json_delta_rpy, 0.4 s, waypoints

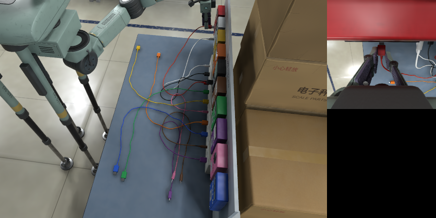R 771 394 186, 17 0 -98, 1 -100 0, 19. Base. Camera 693 -717 975, -8 56 -82, 99 14 0

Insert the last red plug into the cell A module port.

{"arm": {"position": {"x": 11.0, "y": -1.5, "z": 0.0}, "rotation": {"roll": 0.2, "pitch": -1.3, "yaw": 0.0}, "grip": 0.00}, "base": {"forward": -0.1, "left": 0.0, "turn_left": 0.0}}
